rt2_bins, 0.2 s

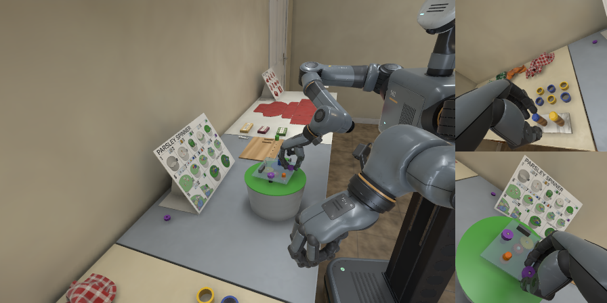R 471 38 172, 0 1 -100, 90 -43 0, 18, tips 16 28 124, 25 63 124, 6 63 124, -14 43 57. L 475 520 288, -1 -1 -100, -97 -25 1, 23, tips 16 -27 124, 25 -67 125, 6 -67 125, -13 -40 66. Base. Camera 565 834 662, 15 -87 -47, -99 -13 -7

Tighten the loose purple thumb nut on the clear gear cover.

0 128 128 128 129 128 127 203 128 126 128 128 131 128 128 129 128 128 127 128 128 128 128 128 128 128 193 128 128 128 128 128 128 128 128 128 128 128 128 128 128 128
